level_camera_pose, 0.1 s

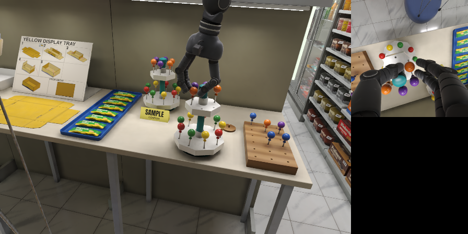R 75 262 708, -13 99 7, -87 -15 47, 28, tips 0 -26 176, 15 25 178, -15 24 178. Base. Camera 464, 2 46 89, 100 -5 0
R519566427487599507413485547028t500500500i500500500m500500500 B500500500

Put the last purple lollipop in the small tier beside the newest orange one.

R519560427487599508413485547028
